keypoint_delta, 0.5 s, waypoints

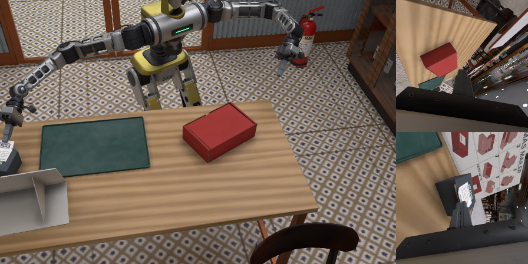R -693 1284 1175, -10 45 -89, -5 -89 -45, 0. L 414 1147 1494, -33 56 -76, 36 -67 -65, 0. Base. Camera 1377, 4 71 70, 100 -5 0

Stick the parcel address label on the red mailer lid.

R499406495500500500500508503 L500500500500499501500499501 B500500500
